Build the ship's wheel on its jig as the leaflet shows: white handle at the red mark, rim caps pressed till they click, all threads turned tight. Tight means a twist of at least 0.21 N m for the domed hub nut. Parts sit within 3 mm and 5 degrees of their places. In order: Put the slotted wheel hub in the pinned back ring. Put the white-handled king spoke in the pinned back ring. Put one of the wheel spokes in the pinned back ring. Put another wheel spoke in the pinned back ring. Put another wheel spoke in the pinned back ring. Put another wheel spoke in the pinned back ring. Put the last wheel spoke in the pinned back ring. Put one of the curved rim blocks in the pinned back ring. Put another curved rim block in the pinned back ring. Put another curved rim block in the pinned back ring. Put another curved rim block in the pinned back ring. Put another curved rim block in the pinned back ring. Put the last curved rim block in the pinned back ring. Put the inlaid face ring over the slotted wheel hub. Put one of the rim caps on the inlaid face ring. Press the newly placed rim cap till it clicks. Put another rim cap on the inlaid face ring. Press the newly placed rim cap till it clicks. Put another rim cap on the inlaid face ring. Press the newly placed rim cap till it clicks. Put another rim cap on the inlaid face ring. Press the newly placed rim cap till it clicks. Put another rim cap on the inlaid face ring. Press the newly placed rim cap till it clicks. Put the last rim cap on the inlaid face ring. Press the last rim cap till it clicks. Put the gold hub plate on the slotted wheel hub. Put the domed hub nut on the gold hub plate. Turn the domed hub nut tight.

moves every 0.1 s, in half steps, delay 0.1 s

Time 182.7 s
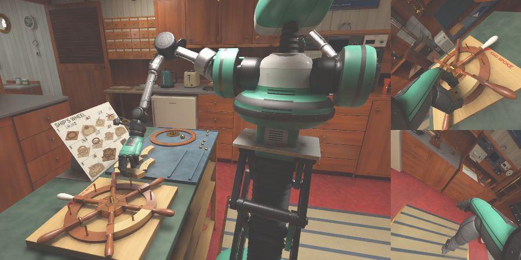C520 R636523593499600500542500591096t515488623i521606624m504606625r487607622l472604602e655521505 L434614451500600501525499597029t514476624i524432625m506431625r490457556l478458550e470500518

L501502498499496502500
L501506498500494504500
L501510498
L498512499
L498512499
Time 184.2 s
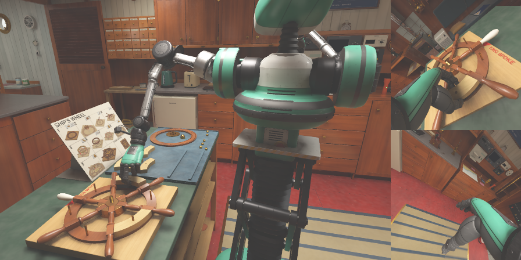C520 R636523593499600500542500591096t515488623i521606624m504606625r487607622l472604602e655521505 L434622451498600501523500597029t514476624i524431625m506431625r490457556l478458550e467509519

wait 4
L500506500
L500514500
L499516497
L499512497
L501508498
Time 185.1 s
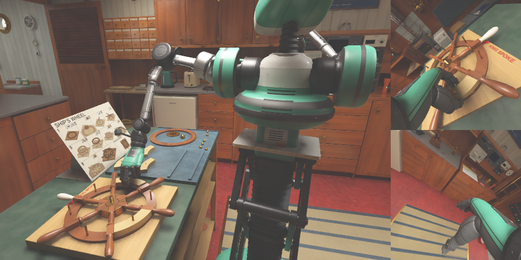C520 R636523593499600500542500591096t515488623i521606624m504606625r487607622l472604602e655521505 L434625450498600501523500597029t514476624i524432625m506431625r490457556l478458550e466511519

L500504500
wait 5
Lt501491498i499505499m500505499
Lt501500500i500501500m500501500
Lt500501500i500499500m500499500
Lt500501500i500498500m500498500
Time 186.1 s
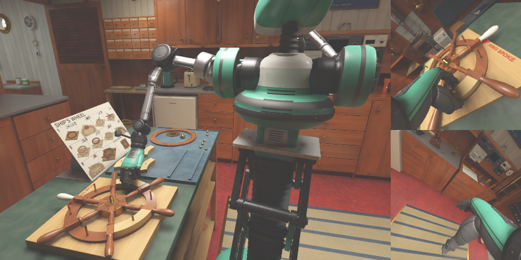C520 R636523593499600500542500591096t515488623i521606624m504606625r487607622l472604602e655521505 L434626450498600501523500597032t515478624i524431626m507431626r490457556l478458550e466512519

Lt500501500i500497500m500497500
Lt500502500i500497500m500497500
Lt500505500i500495500m500495500r500502504l500501503
L501500498t500503500
Lr500502507l501502506
Ll501501503
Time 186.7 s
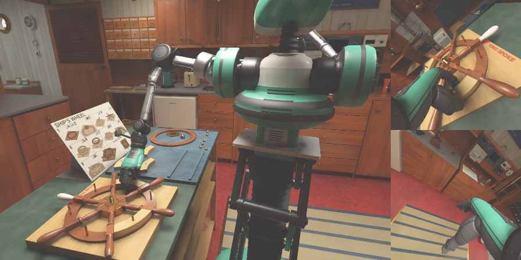C520 R636523593499600500542500591096t515488623i521606624m504606625r487607622l472604602e655521505 L434626450498600501523500597042t514482624i524425626m507425626r490459558l478459553e466512519

Lr500500504
Lt501500500r500500502l500500502
Lr500500502
Lr500500502
Ll500500502
L500484500
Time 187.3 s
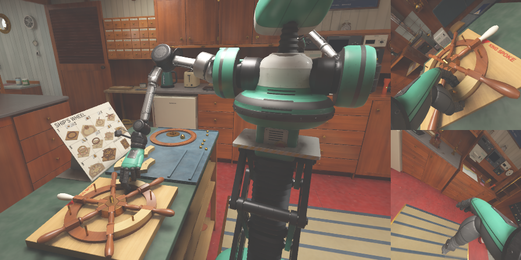C520 R636523593499600500542500591096t515488623i521606624m504606625r487607622l472604602e655521505 L434626450498600501523500597043t515482624i524424626m507424626r490459565l478460558e466512519

L499458502
L495436513500508500500
L486424531500520500500
L474438556500536500500
L463468580500552500500
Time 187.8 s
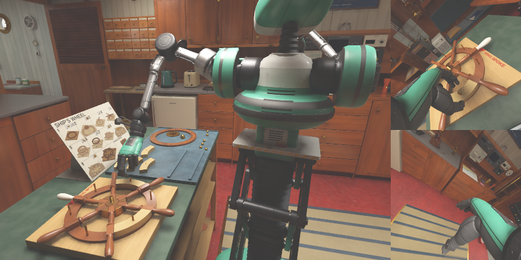C520 R636523593499600500542500591096t515488623i521606624m504606625r487607622l472604602e655521505 L431612455498600501533500595043t515482624i524424626m507424626r490459566l478460559e470501520

L456496592501564498500
L456508590499568497500
L460512585500568500500
L463510580500568500500e502502505
L463510580500570500500
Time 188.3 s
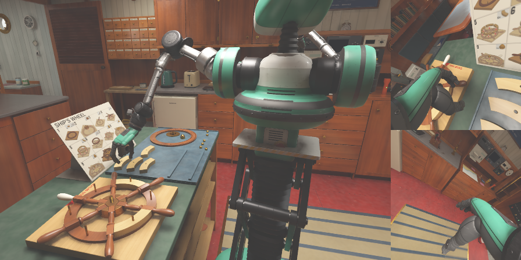C520 R636523593499600500542500591096t515488623i521606624m504606625r487607622l472604602e655521505 L421612478499600501580500560043t515482624i524424626m507424626r490459566l478460559e477498527

L463510580502570501500
L462510582502568501500
L460512587500566500500
L460518585500562500500
L464526576500552500500
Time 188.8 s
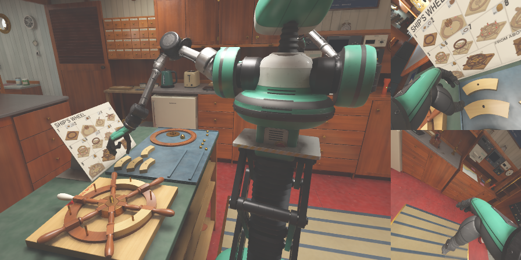C520 R636523593499600500542500591096t515488623i521606624m504606625r487607622l472604602e655521505 L410615500500600500600500501043t515482624i524424626m507424626r490459566l478460559e475500526

L475536554500536500500
L486546531502522501500
L494538510502510501500
L497518501
hold
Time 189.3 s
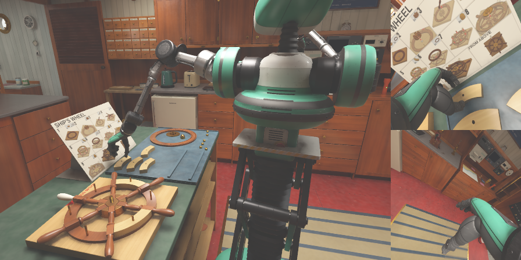C520 R636523593499600500542500591096t515488623i521606624m504606625r487607622l472604602e655521505 L406624511500600501597500476043t515482624i524424626m507424626r490459566l478460559e470508524

hold
L503500499500500500500
hold
hold
hold
L501508498
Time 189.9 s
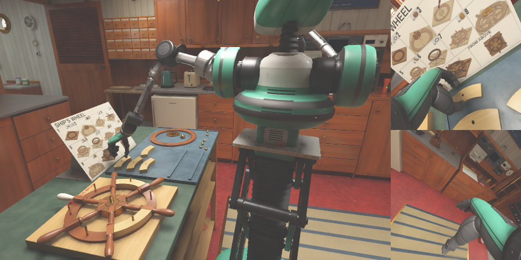C520 R636523593499600500542500591096t515488623i521606624m504606625r487607622l472604602e655521505 L406624511500600501597500476043t515482624i524424626m507424626r490459566l478460559e470508524

L501518498
L501526498
L500530500
L500530500
L500524500
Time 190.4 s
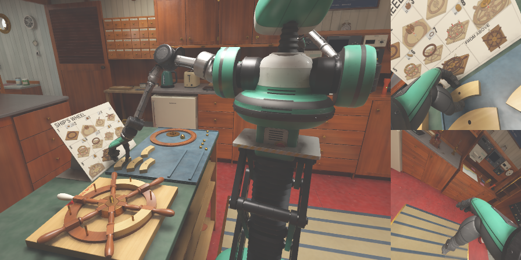C520 R636523593499600500542500591096t515488623i521606624m504606625r487607622l472604602e655521505 L406630511500600501597500476043t515482624i524424626m507424626r490459566l478460559e468512523

L501516498
L500510500
hold
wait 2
Lt500495500i500506500m500506500
hold
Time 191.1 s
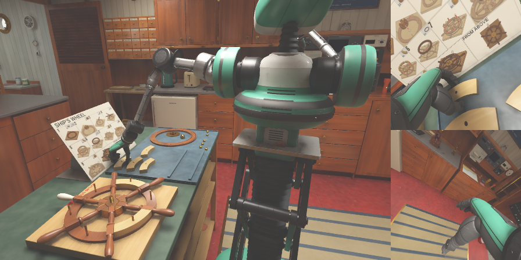C520 R636523593499600500542500591096t515488623i521606624m504606625r487607622l472604602e655521505 L406634511500600501597500476043t515482624i524424626m507424626r490459566l478460559e467515522

Lt500495500i500506500m500506500
Lt500496500i500506500m500506499
Lt500501500i500506500m500507499
Lt500494499i500503499m500504499l501500500
Lt501485497i499505498m499505498r500500497l501500498
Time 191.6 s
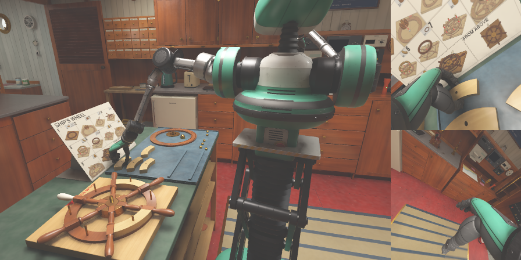C520 R636523593499600500542500591096t515488623i521606624m504606625r487607622l472604602e655521505 L406634511500600501597500476032t515479625i524432626m507432626r490459566l478460559e467515522

Lt502477494i499506497m499506497
Lt502480495i499508498m499507497r500500497l501500497
Lt501480495i499510498m500510497r500500497
Lt501482495l501500498
Lr500500497l500500498
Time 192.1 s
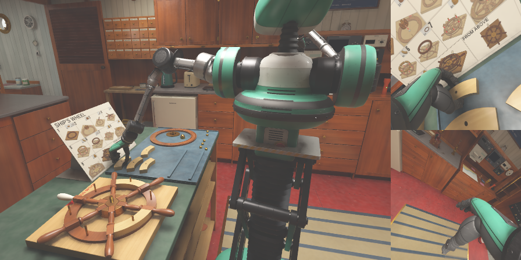C520 R636523593499600500542500591096t515488623i521606624m504606625r487607622l472604602e655521505 L406634511500600501597500476029t516476624i524431625m506431626r490459562l479460556e467515522

hold
Lt501481495r500499497l500500498
hold
L500484500r500499497l500499498
L500456500
L501428492500504500500
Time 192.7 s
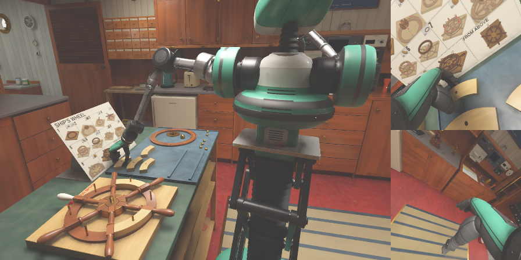C520 R636523593499600500542500591096t515488623i521606624m504606625r487607622l472604602e655521505 L406633510500600501597500477029t515476624i524432626m507432626r490459558l479460553e467514522

L501408477500508500500r500499499l500499499
L497414447500514500500
L494440410500522500500
L492466381501528498500
L492480370501530498500
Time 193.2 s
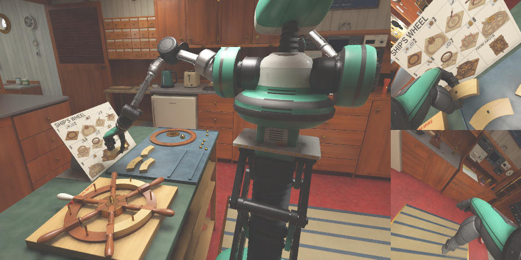C520 R637523593499600500542500591096t515488623i521606624m504606625r487607622l472604602e655521505 L405613500499600501594501466029t515476624i524432626m507432626r490458556l478459551e471506524

L492486370500532500500
L492488372500532500500
L493488375500530500500
L494488377502528501500
L495492386502524501500
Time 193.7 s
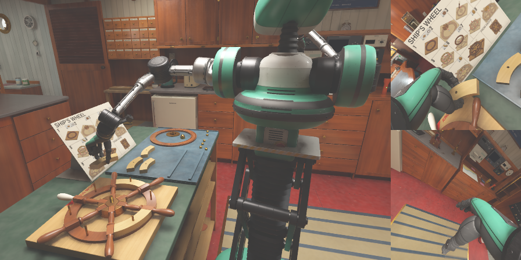C520 R636523593499600500542500591096t515488623i521606624m504606625r487607622l472604602e655521505 L403609465500600501581500441029t515476624i524432626m507432626r490458556l478459551e461527510

L496500400500516500500
L497512424500510500500
L499528452
L500532478
L500518494
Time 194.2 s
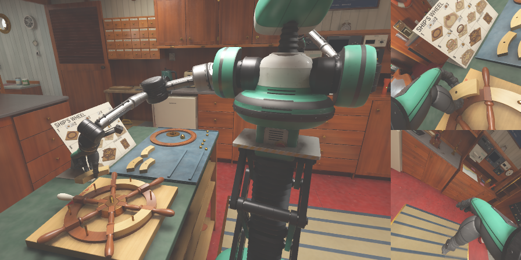C520 R636523593499600500542500591096t515488623i521606624m504606625r487607622l472604602e655521505 L402611442501600501572500430029t515476624i524432626m507432626r490458556l478459551e458543489

hold
hold
hold
hold
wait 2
L502502501501498503500
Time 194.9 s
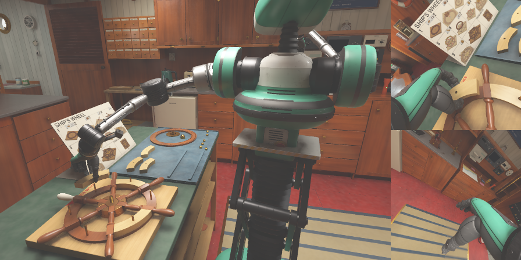C520 R636523593499600500542500591096t515488623i521606624m504606625r487607622l472604602e655521505 L402614441500600501572501431029t515476624i524432626m507432626r490458556l478459551e458544488

L502506501
L502510501
L500512500
L500512500
L500510500
